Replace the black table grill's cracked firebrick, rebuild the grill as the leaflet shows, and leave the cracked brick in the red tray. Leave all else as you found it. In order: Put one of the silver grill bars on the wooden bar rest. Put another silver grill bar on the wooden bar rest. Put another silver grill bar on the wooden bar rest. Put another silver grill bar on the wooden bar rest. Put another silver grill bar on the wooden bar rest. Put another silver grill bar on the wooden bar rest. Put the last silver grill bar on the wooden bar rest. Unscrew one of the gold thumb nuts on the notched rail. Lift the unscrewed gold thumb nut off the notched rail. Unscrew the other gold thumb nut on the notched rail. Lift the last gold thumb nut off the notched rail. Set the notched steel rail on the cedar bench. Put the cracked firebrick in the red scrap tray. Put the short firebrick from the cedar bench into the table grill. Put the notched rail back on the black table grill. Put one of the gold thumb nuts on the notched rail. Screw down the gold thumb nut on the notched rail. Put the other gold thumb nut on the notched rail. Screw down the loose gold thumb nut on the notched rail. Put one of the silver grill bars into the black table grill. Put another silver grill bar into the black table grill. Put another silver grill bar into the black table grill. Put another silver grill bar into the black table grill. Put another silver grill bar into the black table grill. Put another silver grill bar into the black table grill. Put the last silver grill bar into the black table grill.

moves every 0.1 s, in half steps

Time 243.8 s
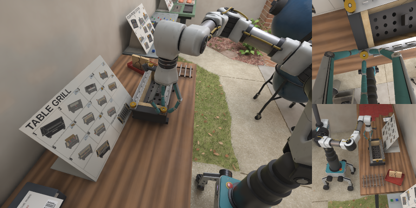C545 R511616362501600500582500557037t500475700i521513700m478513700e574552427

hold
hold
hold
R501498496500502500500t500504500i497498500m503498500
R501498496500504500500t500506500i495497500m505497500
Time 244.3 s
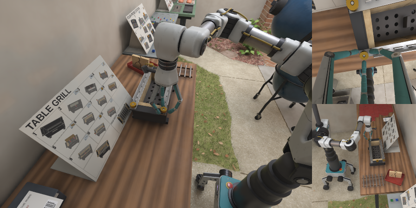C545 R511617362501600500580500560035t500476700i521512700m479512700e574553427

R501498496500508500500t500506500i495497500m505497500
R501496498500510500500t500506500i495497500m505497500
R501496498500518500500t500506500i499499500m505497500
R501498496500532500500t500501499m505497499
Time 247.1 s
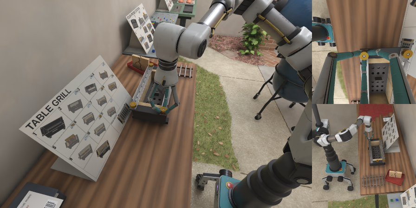C545 R511617362500600500436501577020t500484699i514509699m487509699e580525419

R501496496500640500500
R501496496500640500500e511456470
R501496496500640500500i468478483m532476482
R501496496502632501500
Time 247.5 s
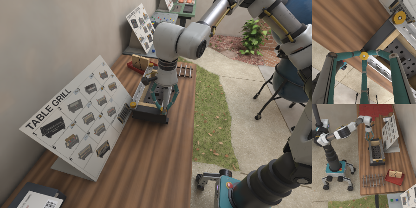C545 R511617362500600499502501600020t500484699i514509699m487509699e582518414

R501496496502594501500
R501496496500552500500m531476483
Rt500525491i470480486m527477485
Rt500527490i467479484m531475483
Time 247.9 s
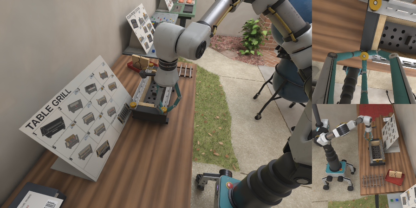C545 R511617362500600500551500586020t500484699i515509699m487509699e583515411

Rt500527489
Rt500524491i471481486m527478485
Rt500512496i485490494m514488494
R501496496500502500500t500500501i500500501m500500501
R501494496t500499500i501500500m499500500
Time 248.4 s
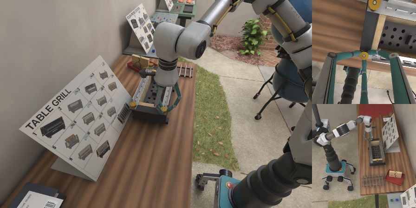C545 R511617362500600499553501585023t500482700i516510700m486510700e583515411

R501492496t500499500i501500500m499500500
R501488496502498501500t500498499i501500499m499500499e501496496
R501482496502492501500t500498499i501501499m498501499e503496499
R501480496500464500500t500495500i504502499m494503499e499506508
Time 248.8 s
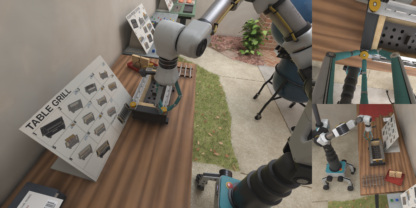C545 R511615361500600500551500586028t500480699i518511699m483511699e583514411

R501480498500420500500e498522525
R500486500500382500500t500497501m496501501e492538533
R502490501500362500500e489546536
R503494499500356500500t500499500e487550536
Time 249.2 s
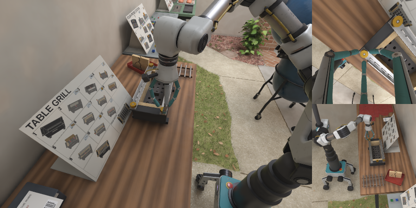C545 R511613362500600500487501599037t500476700i522512699m478513700e582518415

R501496496500354500500
R501498496500352500500e487550529
R501500498500352500500
R501498498500352500500e488544521
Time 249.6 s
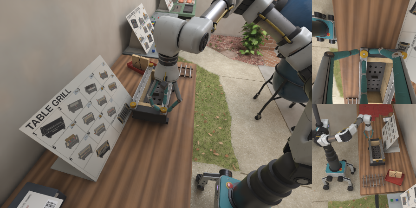C545 R511613362500600500416500554037t500475699i522512699m478513700e580526420

R503498497500352500500
R501498496500352500500e491540518
R501500496500352500500
R501498498500352500500e490536511
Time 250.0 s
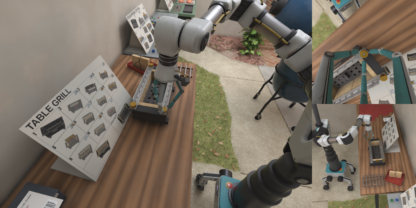C545 R511613361500600500404500471037t500475699i522512699m478513700e579533423

R501498498500352500500
R501498498500352500500e492534510
R501498498500352500500
R501502496500352500500e491534507
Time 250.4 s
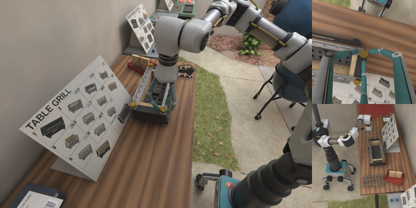C545 R511613362500600500451500413037t500475699i522512699m478513700e577539425

R501508496500352500500
R503516497500374500500
R503520497500412500500
R501518498500452500500e496518505
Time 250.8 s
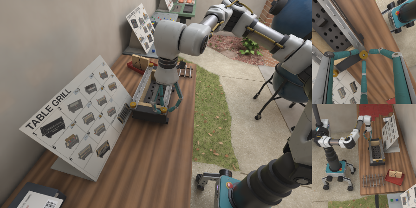C545 R511616362501600499527499404037t500475699i522512699m478513700e576545426

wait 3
R501498496
hold
Rt500502500i499499500m503498499
R501498496500502500500t500504500i497498500m505497499
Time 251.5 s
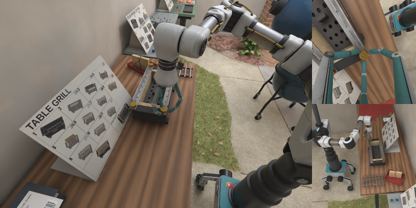C545 R511617361501600500532499405037t500475699i522512699m478513700e576545426

R501498498500504500500t500504500m505497500
R501498498500506500500t500504500i497498500m504498500
R501498498500510500500t500504500i497498500m504498500
R503498497500518500500t500504500i497498500m504498500
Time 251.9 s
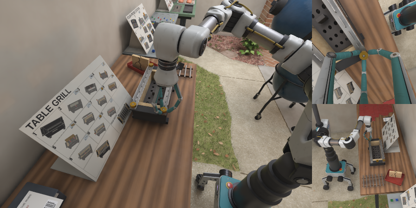C545 R511617361501600499529499404026t500480699i518510699m484509699e576545426

R503498497500532500500t500499500i497498500m499500500
R503498497502566501500t500502499i499500500m502499499e504488499
R501498498502600501500t500512496i488494496m514491495
R501498498502622501500t500522492i475486489m526483488e506476496
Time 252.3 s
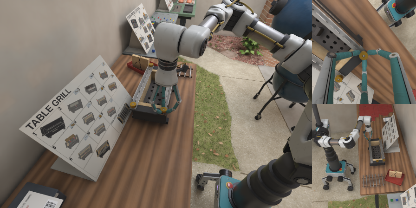C545 R511617362500600500496500400022t500482699i515509699m486510699e576544426

R501498496500632500500t500528489i468482484m533477483
R503498497500634500500e506472494
R503498497500636500500t500523492i473484488m527479486
R503496497500636500500t500518494i480487492m521482490
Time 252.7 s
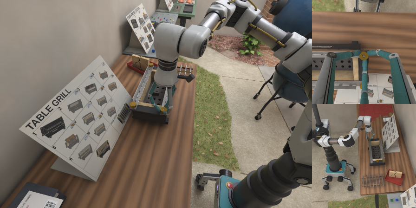C545 R511617362500600500434500425020t500483698i514508698m488510699e577539425

R503496497500636500500e505472491
R503496497500636500500t500521493i477485490m525480488
R503496497500636500500t500524491i473483487m528478485e505468487
R503498497500636500500t500526490i470481485m531476483
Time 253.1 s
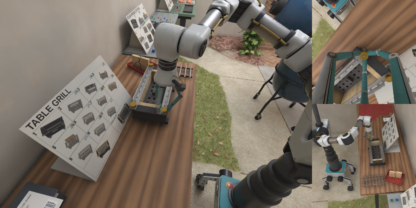C545 R511617362500600500400500505020t500483698i514509698m487510699e578534423

R503498497500636500500m530475483e507468486
R504496495500636500500
R502496494500636500500e507462479
R502496494500636500500
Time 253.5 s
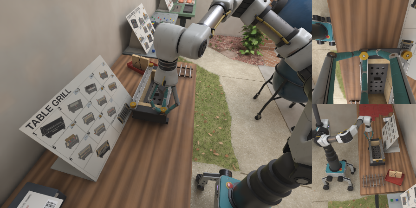C545 R511617362500600500434500575020t500483698i514508698m487510699e580528421

R502496494500628500500
R502496494500592500500
Rm527472483
R499496496500518500500i467484484m526471484
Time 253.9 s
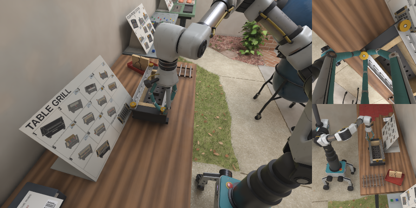C545 R511617362500600500486500599020t500483698i515507698m489511699e580523418

hold
hold
Rm526471483
R502496494500512500500
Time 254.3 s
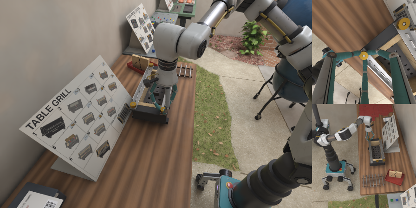C545 R511617362501600500488500599020t500483698i515507698m489511699e580523418

R502496494500534500500i467484484m525470483e503488492
R502496494500542500500
R500496494500532500500
Ri467485484m525469483
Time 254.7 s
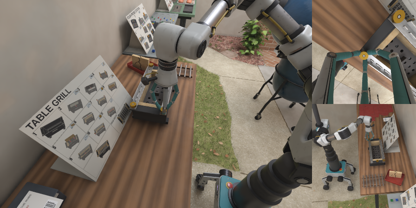C545 R511617362501600500507500600020t500483698i515507698m489511699e581521416

hold
hold
Ri467486485m524468483
Rt500494500i501501499m499496498
Rt500490500i509505500m492505499
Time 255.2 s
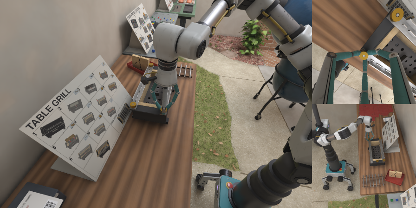C545 R511617362501600500509500600021t500482698i515507698m488511699e581521416

Rm493504499
Ri509506500m492505499
Rt500501501i501501501m495502501
Rt500503501i498500501m498499502
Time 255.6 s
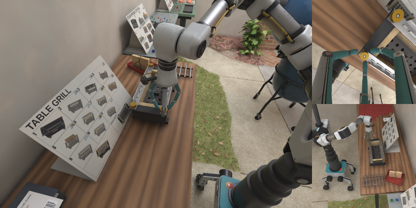C545 R511617361501600500509500600041t500473698i525513698m480516697e581521416

Ri496499501m500497502
Rt500501500m501497501
hold
Rm500499500
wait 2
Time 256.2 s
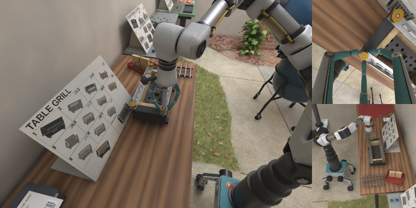C545 R511617361501600500509500600036t500476699i521512699m479513699e581521416

R503478499t500497500i502501500m498501500
R502460501
R502444518500492500500i502501500
R502444541500480500500
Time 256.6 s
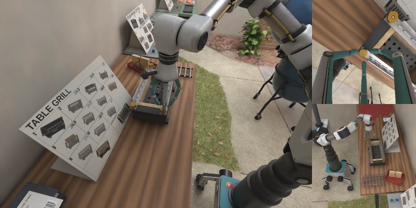C545 R511612362501600500508500600040t500473699i523513699m477514700e582520417

R503460569500446500500e531512549
R505478589500412500500e530532564
R504492595500384500500e528546570
R504498591500372500500e524550564
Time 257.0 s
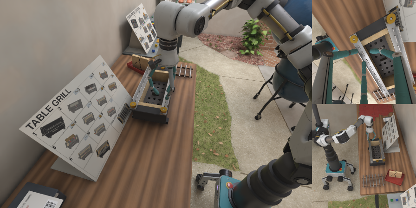C545 R511607378500600499457501590041t500473699i523513699m477514700e588523426

R503500586500368500500e523552559
R504498584500368500500e524548553
R504500584500368500500e525546549
R505498582500368500500e523546544
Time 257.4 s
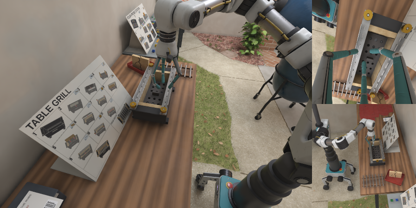C545 R512608393501600499406501534041t500473699i523513699m477514700e592531436

R505500582500368500500e526542541
R503498582500368500500e525544538
R502498584499366502500e526536535
R505498582502366501500
